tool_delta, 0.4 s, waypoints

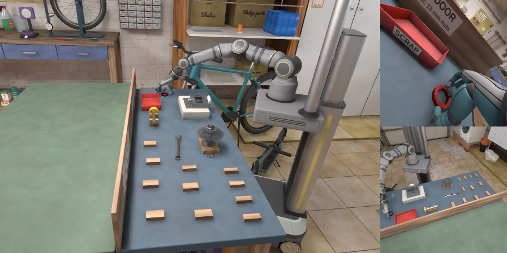R -116 576 1407, 0 100 0, -100 0 -6, 30, tips 13 10 91, 13 68 91, 5 37 62. Base. Camera 1377, 3 48 87, 100 -6 0

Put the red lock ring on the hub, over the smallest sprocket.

R500500502500500498495t501505500i501495500m500500500 B500500500
